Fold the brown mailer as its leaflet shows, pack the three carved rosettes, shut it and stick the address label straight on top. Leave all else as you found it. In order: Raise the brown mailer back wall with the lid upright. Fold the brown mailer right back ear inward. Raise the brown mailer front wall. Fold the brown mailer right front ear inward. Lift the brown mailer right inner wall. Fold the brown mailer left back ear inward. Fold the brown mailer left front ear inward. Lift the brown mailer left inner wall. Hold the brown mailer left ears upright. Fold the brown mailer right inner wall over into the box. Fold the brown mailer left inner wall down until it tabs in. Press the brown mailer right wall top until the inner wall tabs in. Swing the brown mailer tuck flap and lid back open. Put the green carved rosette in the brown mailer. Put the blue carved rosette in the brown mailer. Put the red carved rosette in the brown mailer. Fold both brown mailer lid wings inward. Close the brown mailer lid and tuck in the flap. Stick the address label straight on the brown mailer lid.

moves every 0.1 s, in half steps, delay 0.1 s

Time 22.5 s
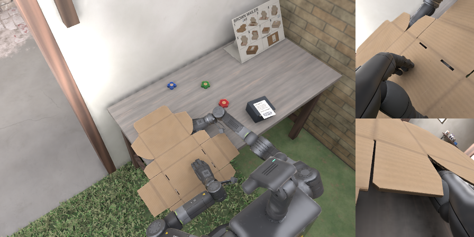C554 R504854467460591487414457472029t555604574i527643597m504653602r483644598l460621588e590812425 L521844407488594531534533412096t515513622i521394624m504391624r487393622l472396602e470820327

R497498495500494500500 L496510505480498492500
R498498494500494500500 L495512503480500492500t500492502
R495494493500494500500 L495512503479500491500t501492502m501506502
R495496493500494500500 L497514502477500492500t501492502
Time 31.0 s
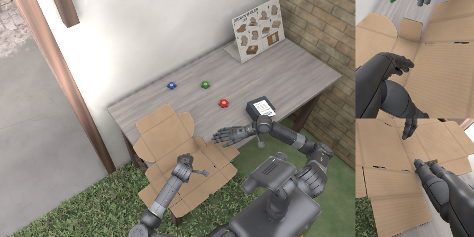C554 R560834442481598501402481504030t556604574i527643596m505653602r483644598l460623585e662813411 L502832406500600500484500401096t515513623i521394624m504394626r487393622l472396602e455802319

B466520457
L500496493 B468518460
B481511476
hold
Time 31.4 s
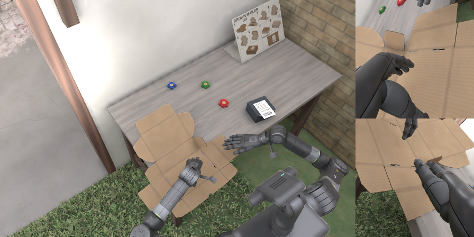C554 R575833427481598503403481515030t556604574i527643596m505653602r483644598l460623585e672813387 L514831398500600501473501404096t515513623i521394624m504394626r487393622l472396602e457802318

hold
hold
hold
L499498496500500500500
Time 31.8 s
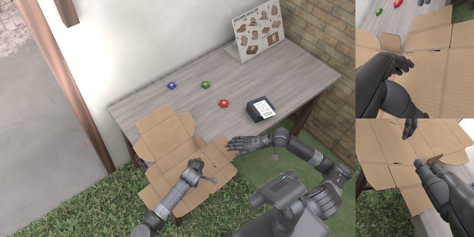C554 R575833428481598503403481515030t556604574i527643596m505653602r483644598l460623585e672813388 L514832400500600500472500404096t515513623i521394624m504394626r487393622l472396602e456802318

hold
L500500500
hold
hold
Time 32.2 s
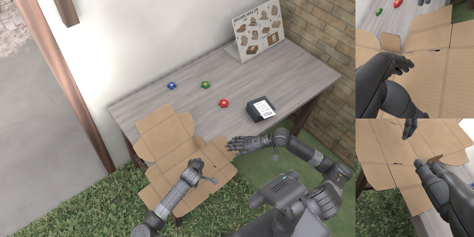C554 R575833428482598503403481515030t556604574i527643596m505653602r483644598l460623585e672813388 L514831399500600500472500404096t515513623i521394624m504394626r487393622l472396602e456802318

hold
R495514462500494507500 L483508510500516500500
R490532424499488513500 L466514522500530500500
R486542402500484517500 L454518528500538500500
R486540402502484516500 L455518527500540500500
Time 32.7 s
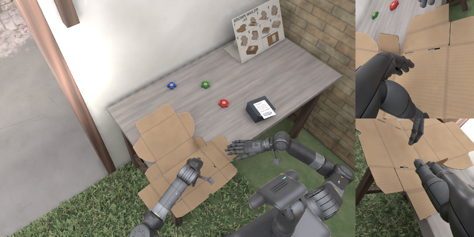C554 R574837418476597502403476510030t556604574i527643596m504653602r483644598l460623585e676815381 L510833402500600500460500408096t515513623i521394624m504394626r487393622l472396602e456801318

R486540404500484517500 L455520527500538500500
R486540404500484517500 L457520526501538502500
R486542404500484517500 L465526523503530500500
R487542406500484517500 L474534516502522499500
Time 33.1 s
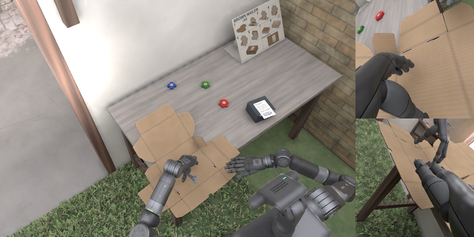C554 R571845399465594499406465500030t556604574i527643596m504653602r483644598l460623585e681819369 L501838407500600500438500422096t515513623i521394624m504394626r487393622l472396602e456800319

R486544404500484517500 L486540508500512500500
R484546408500486517500e502524437 L494536502
R474558423499492513500e487538438 L502524499
R464570442499498508500
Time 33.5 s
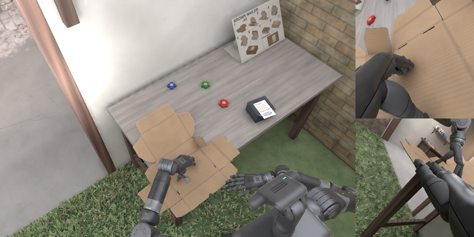C554 R568854381454589495412454491030t556604574i527643596m504653602r483644598l460623585e681824357 L499843410501600501432502427096t515513623i521394624m504393625r487393622l472396602e457802320

R450576462499502506500
R441566483499504506500
R430536516501502504500 Lt501499500
R427504539500500500500
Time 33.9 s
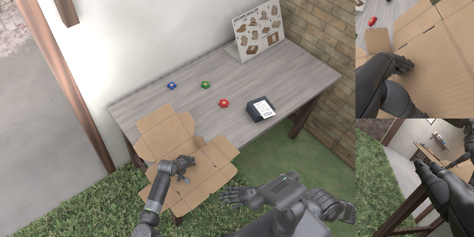C554 R557868374450587495414450492030t556604574i527643596m504653602r483644598l460623585e671834352 L499843409501600502432503427096t515513623i521394624m504393625r487393622l472396602e457803319

R453468531501502494500
R485444506501508487500
R503430493501512484500e481514487 Lt500499501
R499426498500514483500 Lt500498501m499500502
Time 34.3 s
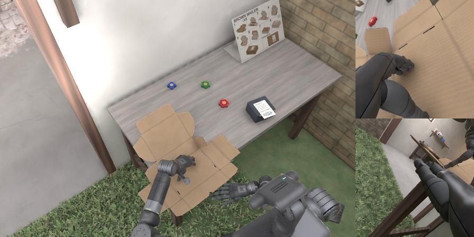C554 R550862378455589497411455494030t556604574i527643596m504653602r483644598l460622586e663839354 L499843410501600503432503427096t515513622i521394624m504394625r487393622l472396602e457803319

R490426510502514482500
R481428518502514482500
R473434527502514482500l500503497
R466442534500514480500r500501499l499504496 Lt502497500
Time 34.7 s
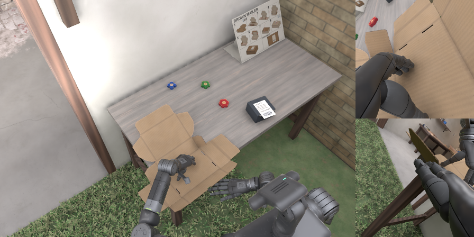C554 R548849380467594500406467504030t556604574i527643596m504653602r483644598l461619589e651844359 L499842410501600503432502427096t514513622i521394624m503394625r487393622l472396602e457802320

R455456544500516480500 Lt502498500
R450472550499516478500r499502498 Lt502500500
R448496552498518477500r498503496l498503496 Lt502502499m503501501
R455510544497516478500r495504495l498502497 Lt502505498
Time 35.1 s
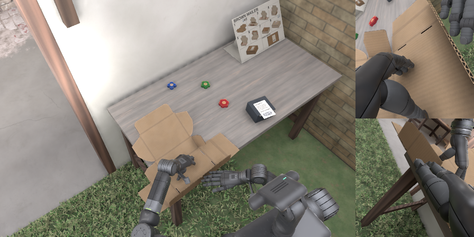C554 R541841388481598503403481514030t556604574i527643596m504653602r486641601l460623585e631844371 L498843410501600503432503426096t514512622i521394624m501391625r487393622l472396602e457803319

R488504511498504494500r495505494l500501499e476500505 Lm504504501
R527490479502490513500r494503497l500499501e540506474 Lm504504501
R551496454505482524500r495502498 Lt501502499m505505501
R554514449503482525500r495502497l500499501
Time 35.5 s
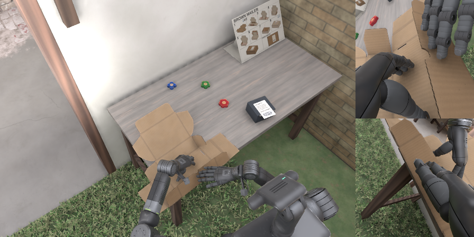C554 R540841389481598503403481515030t556604574i527643596m504653602r483646597l460623585e635845369 L498843410501600503433503426096t516515621i521394624m502391625r487393622l472396602e457803319

R548538451502482523500r497501498 Lt500501500m504506502
R545548463502484520500r498501499 Lm503507502
R553534492500486510500r501499501 Lt499500500
R566512524499490498500r503498503 Lt498501499
